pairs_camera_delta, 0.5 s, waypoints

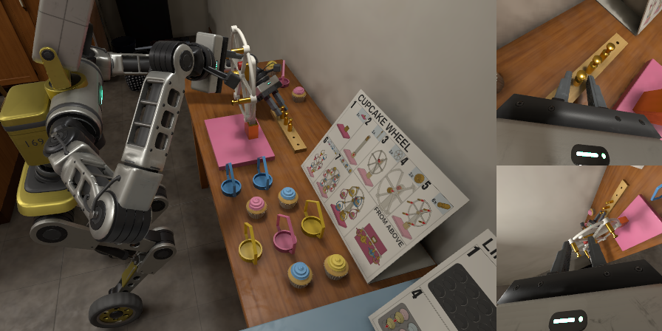R -32 -227 764, 49 -20 85, -16 93 32, 32. L 123 -204 1243, 57 81 13, -64 53 -56, 28. Base. Camera 768, 0 -72 -70

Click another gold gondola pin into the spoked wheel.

L: position x=+5 y=+7 z=+1 rotation rx=+0.1 ry=+0.0 rz=-0.2
